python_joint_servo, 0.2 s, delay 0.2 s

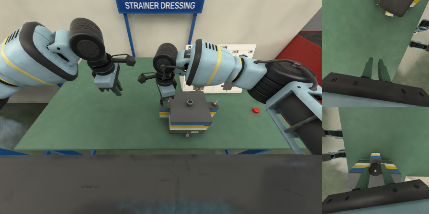R joints 104 15 -86 93 -95 92 -27, 466 -14 177, 0 1 -100, 96 27 0, 33. L joints 104 42 -74 114 83 -100 -19, 465 174 245, 15 -1 -99, -99 -1 -15, 16. Torso joints 461. Base. Head 0 54. Camera 151 0 568, 58 0 -81, 0 -100 0
right.servo_j([1.820, 0.264, -1.500, 1.630, -1.658, 1.613, -0.479])
right.gripper.move(0.033)
left.servo_j([1.815, 0.724, -1.293, 1.986, 1.445, -1.737, -0.337])
left.gripper.move(0.016)
torso.move(0.461)
base.move(0.000, 0.000, 0.000)
head.move(-0.001, 0.951)

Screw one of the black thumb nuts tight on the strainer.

right.servo_j([1.814, 0.263, -1.492, 1.631, -1.666, 1.621, -0.202])
right.gripper.move(0.027)
head.move(-0.003, 0.950)
